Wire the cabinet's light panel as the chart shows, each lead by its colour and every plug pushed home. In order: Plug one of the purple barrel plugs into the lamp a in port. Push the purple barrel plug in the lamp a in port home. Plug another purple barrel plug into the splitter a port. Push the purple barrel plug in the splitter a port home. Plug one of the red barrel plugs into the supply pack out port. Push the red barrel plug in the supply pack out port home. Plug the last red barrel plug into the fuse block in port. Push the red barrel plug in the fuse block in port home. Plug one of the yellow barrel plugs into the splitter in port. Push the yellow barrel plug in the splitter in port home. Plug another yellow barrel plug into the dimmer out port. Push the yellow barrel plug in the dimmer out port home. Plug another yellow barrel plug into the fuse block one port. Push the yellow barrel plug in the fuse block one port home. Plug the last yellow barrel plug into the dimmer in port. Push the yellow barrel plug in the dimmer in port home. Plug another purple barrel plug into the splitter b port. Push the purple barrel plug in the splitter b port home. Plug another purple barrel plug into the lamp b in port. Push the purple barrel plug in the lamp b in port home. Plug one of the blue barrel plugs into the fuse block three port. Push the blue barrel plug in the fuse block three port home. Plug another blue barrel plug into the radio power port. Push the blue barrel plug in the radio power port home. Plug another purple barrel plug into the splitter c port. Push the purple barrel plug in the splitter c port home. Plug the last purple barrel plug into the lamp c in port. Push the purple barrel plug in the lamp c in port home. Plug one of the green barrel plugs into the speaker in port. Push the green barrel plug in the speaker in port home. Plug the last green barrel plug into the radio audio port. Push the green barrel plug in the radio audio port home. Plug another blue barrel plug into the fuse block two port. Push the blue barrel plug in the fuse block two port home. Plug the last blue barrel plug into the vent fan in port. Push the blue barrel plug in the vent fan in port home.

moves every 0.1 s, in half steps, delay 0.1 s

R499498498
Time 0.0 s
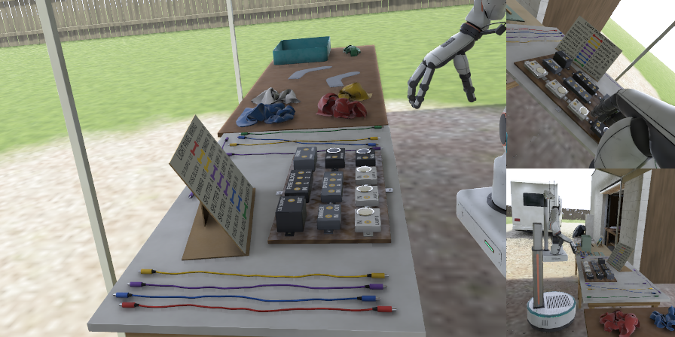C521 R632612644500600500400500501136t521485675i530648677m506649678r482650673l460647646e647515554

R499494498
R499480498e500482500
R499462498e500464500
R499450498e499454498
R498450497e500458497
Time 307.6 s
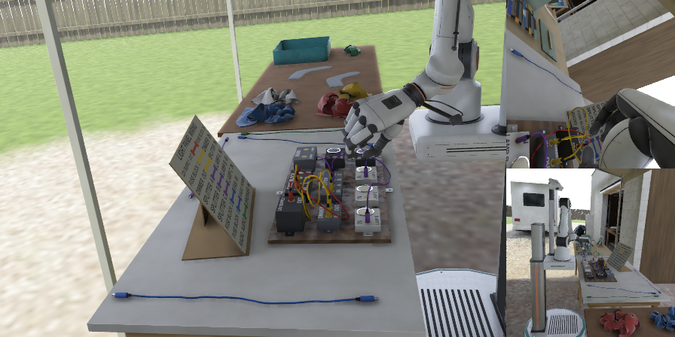C521 R555624574451583525423472442010t525544654i525589657m509561605r486558593l470555584e636496638

R446498586490538497500
R449504589490538497500
R454510596492538499500
R458516602494538499500
R466520606496538498500
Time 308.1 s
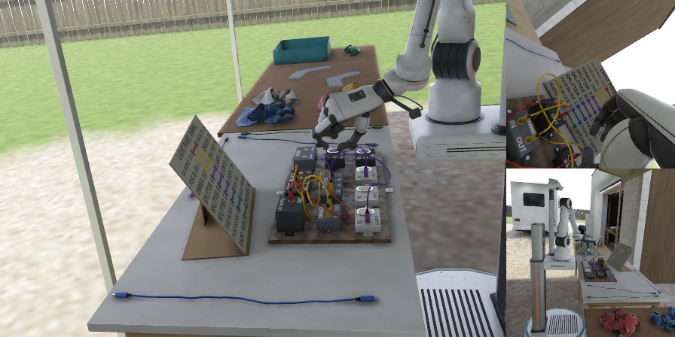C521 R542625597464588530408471475010t525544654i525589657m509561605r486558593l470555584e635495641

R473524609496540495500
R482528607496540495500
R486532609498538497500
R488528605498538497500
R486524599498538497500
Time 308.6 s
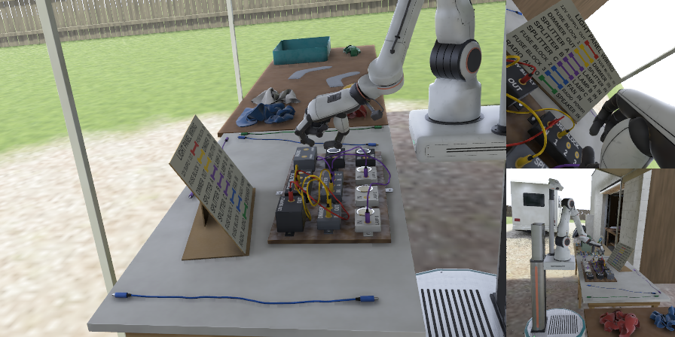C521 R536633628482592535404476514010t525544654i525589657m509561605r486558593l470555584e629496640

R481518593496538501500
R473512589495538504500
R470508584494538505500
R466506582492538506500
R465506585493538508500
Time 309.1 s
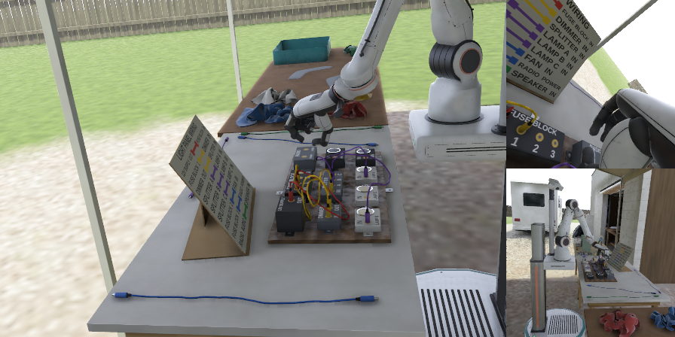C521 R530637652495595532415479549010t525544654i525589657m509561605r486558593l470555584e620498641

R465506585493536508500
R464506586494536509500
R465508588494536509500
R466508589493536510500
R464508593492536513500
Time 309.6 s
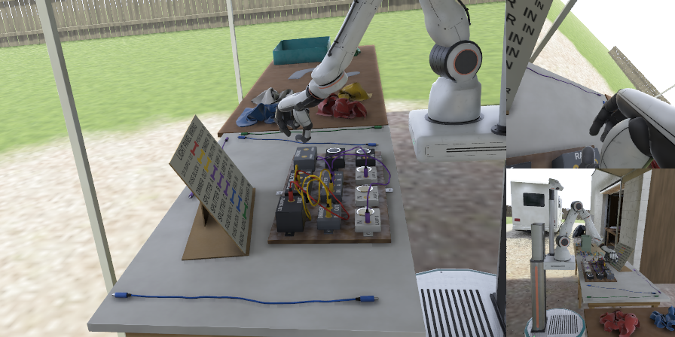C521 R520640674498597524438480576010t525544654i525589657m509561605r486558593l470555584e609501644

R462506594493536515500
R462506594495536514500
R462508594495534514500
R462508597495534516500
R461508600496534518500
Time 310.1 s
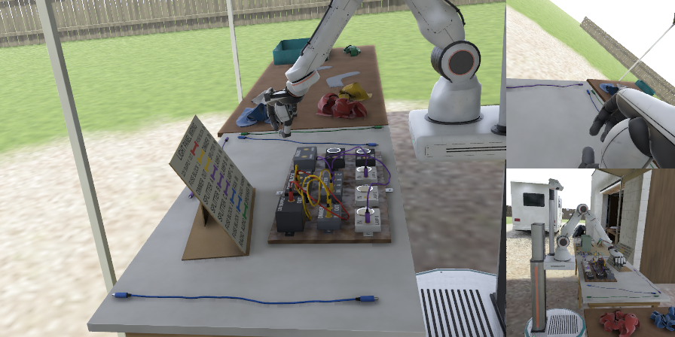C521 R509642699493598517469482593010t525544654i525589657m509561605r486558593l470555584e597507652

R460508601496534518500
R460510601494534519500
R459508604495532521500
R459508604497532522500
R459510604497530522500
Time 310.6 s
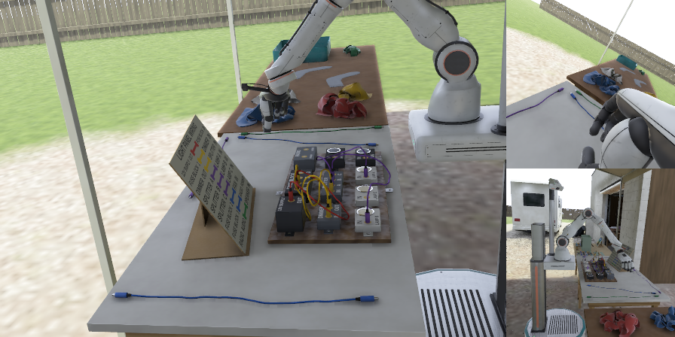C521 R497644726482597514502486599010t525544654i525589657m509561605r486558593l470555584e587515664

R459510604497530522500
R461510603498530521500
R460510601499528523500
R460512601499526526500
R462514597500524524500
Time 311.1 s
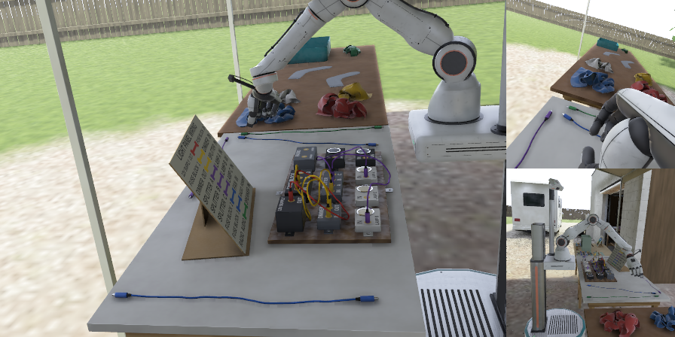C521 R485647754467593517530493595010t525544654i525589657m509561605r486558593l470555584e577529676

R466518592499522523500
R471532573500516517500
R480540554502512513500
R488540531
R495530514
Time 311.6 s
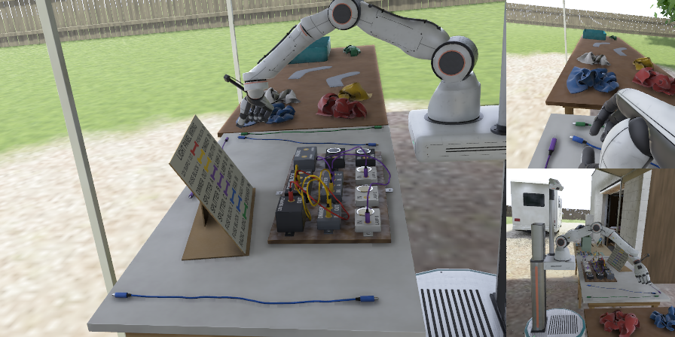C521 R476655774456587522545500589010t525544654i525589657m509561605r486558593l470555584e571545687

R501516504501500502500
R503504500
hold
hold
hold
hold
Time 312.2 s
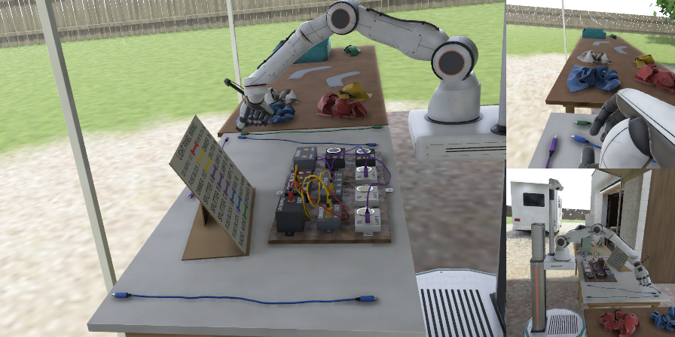C521 R475658775455587522545500589010t525544654i525589657m509561605r486558593l470555584e570549688

R502498496
hold
hold
hold
R498512511
R497528522t500504499i500496498m500500499r500500499l500500499
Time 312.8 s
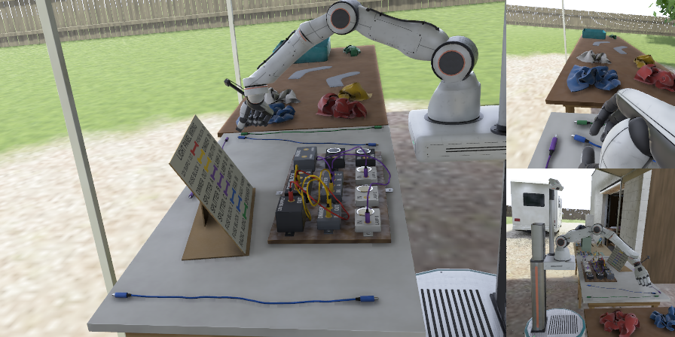C521 R475658774455587522545500589010t525544654i525589657m509561605r486558593l470555584e570549688

R496536528t500502500i500498500m500500501r500500501l500500501
R494532529t500503499i500497499m500501500r500499500l500501500
R494532529t500507497i501493497m500500497r500500497l500501497
R496532525501500502500t500499500i500499500m500501500r500499500l501500500
R498522514t500503499i500496499m500500498r500501498l501500499
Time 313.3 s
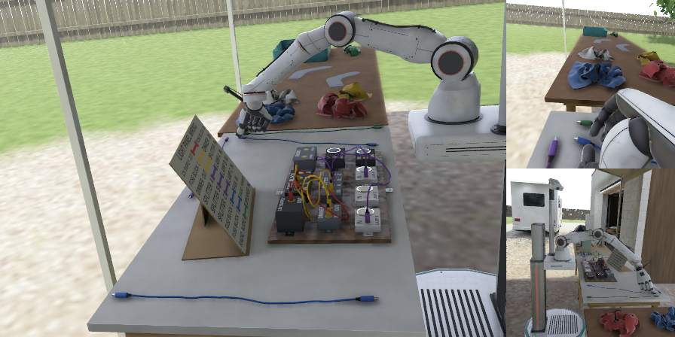C521 R474667782456587522546501589005t525548653i525586655m509562604r486557593l470556584e568560692

R501512504t500497502i500503502m500500503r500500502l501499502
R502508499i500501501l500500501
R502510499r500500502
hold
hold
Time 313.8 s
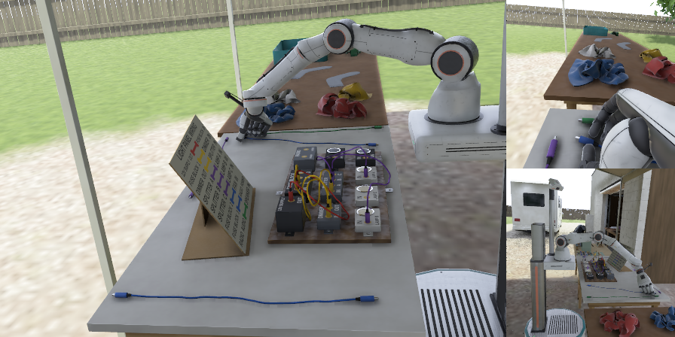C521 R473672784455587522545500589005t525547654i526586656m509561605r486557593l470555584e567565694

R502498499
hold
Rt500503500i500498500
Rt500505500i500495500
hold
Ri500495500
Rt500502500i501495500
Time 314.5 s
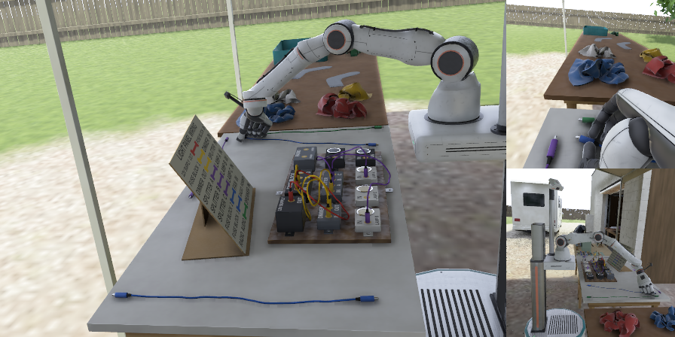C521 R473672784455587523545500589000t525552654i526582657m509561605r486557594l470555585e567565694

Rt499498500i500499500
Rt500501499i501497498m500500499r500500499l500500499
Rt501506497i501494496m500500496r500500496l501500496
Rt501510496i501492495m500499495
Rt501509496m500500495r500500496l501501496
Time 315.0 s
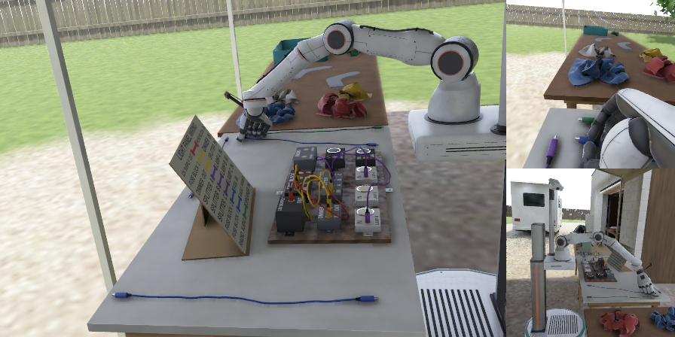C521 R473672784455587522545500589000t525552654i526579656m509561603r486557591l470556582e567565694

Rt501506498i501495498m500500495r500500496l501501496
Rt500503499i500497500m500500495r500500496
Rm500500496r500501496l501501497
R502494499m500500496r500501496l500501497
R500490497i501497498m500500496r500501496l500501497
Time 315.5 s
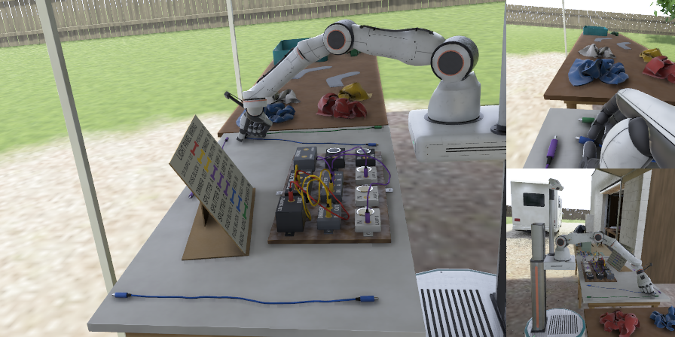C521 R473672784455587523545500589000t525553654i526579657m509561596r486557585l470557577e567565694

R500484497t501505499i501495498m500500496r500501496l500501497
R503480498
R506476498m500501497r499502498l500501498
R509472496
R509470496m500502498r499502498l500501499
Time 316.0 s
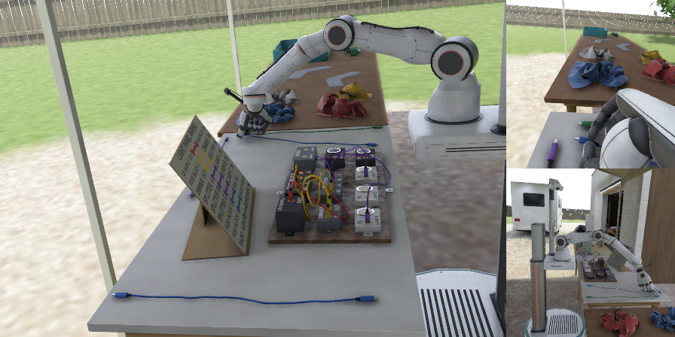C521 R473668784455586523545500589000t525553655i526579657m509562590r486559581l469559573e568562693

R511476495
R508486497
hold
hold
R504480499502502499500
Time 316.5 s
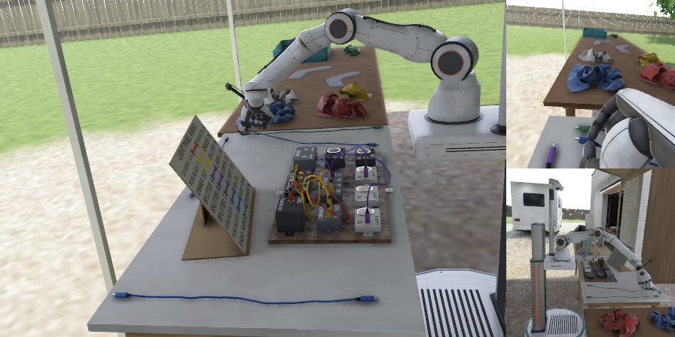C521 R475664783455587523545500589000t525553655i526579657m509563589r486560580l469560572e569557693

R507458500503504498500
R513430501502506496500t501505497r500501499
R518414501504510495500
R518400501504512495500
R520396500504512495500t501506497i501494497
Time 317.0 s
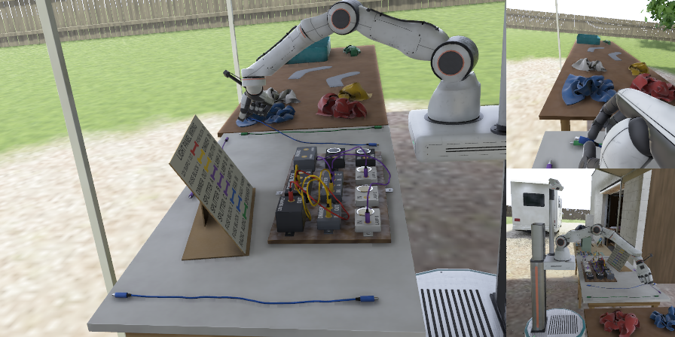C521 R478648784459587528551496586000t525553654i526579657m509563589r486561579l469560572e571549691

R523390501502514496500t501507497i501493497
R523392501502514496500t501508496i502492496
R520392500502514499500t501509495i502491495
R520394500502514499500t501510495
R520390497501514502500i501491495
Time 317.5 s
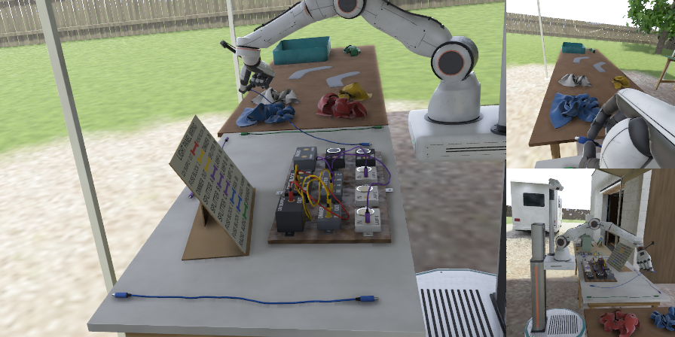C521 R484619785465587534561494579000t525553654i527579657m509563589r486561579l469560572e576537687

R521394495500514503500t501511495i501490495
R518392484497512502500
R515402469496510501500
R509414449494506499500
R504430428492504496500
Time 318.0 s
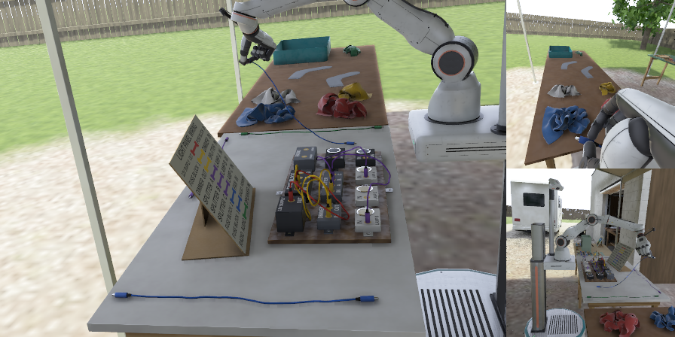C521 R488592780466587536569496572000t525553654i526579657m509563589r486561579l469560572e581528683

R497454411489500495500
R490474401487498492500
R487488398486498491500
R486494396486496491500
R488498392483496490500
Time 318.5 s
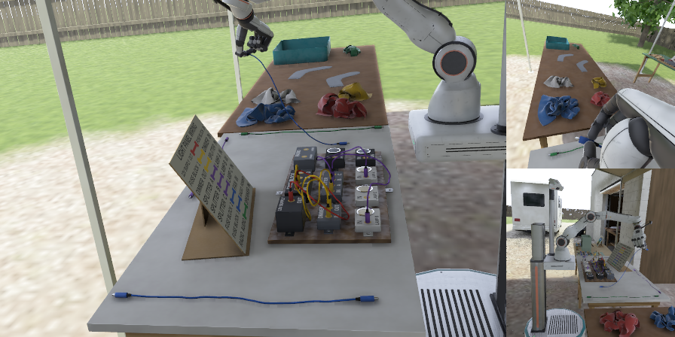C521 R487583758470591528569500573000t525553654i526579657m509563589r486561579l469560572e582522674

R493498391482496489500
R497498394482496489500
R505498395480496490500
R516498397480496490500
R527498398481496487500
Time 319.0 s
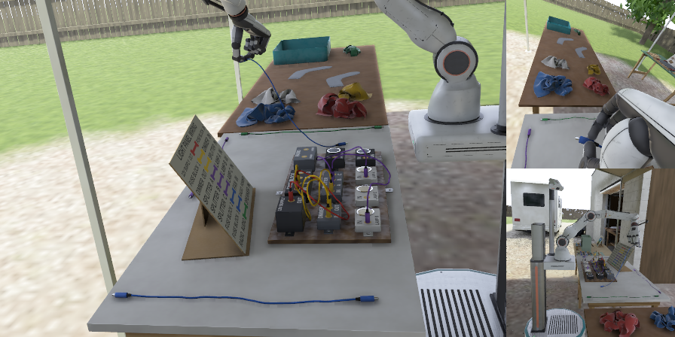C521 R486583726479597511566506575000t525553654i526579657m509563589r486561579l469560572e581521666

R536500404479498485500
R544500408478498484500
R552500412477498482500
R555502413479500481500
R560508412477500479500
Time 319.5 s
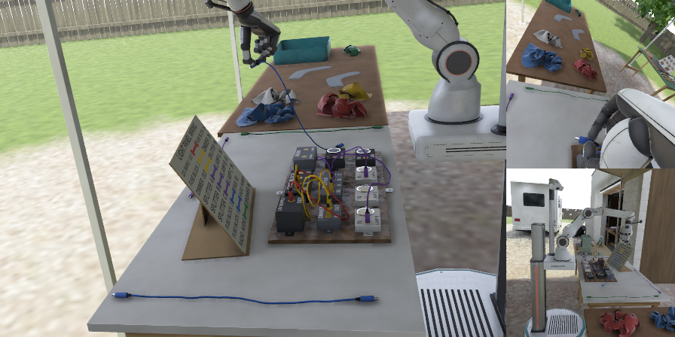C521 R497583700492599494566510574000t525553654i526579657m509563589r486561579l469560572e586515659

R558516413476500478500
R551528418477502479500
R547544419479504478500
R541558428479504478500
R533572434480506480500
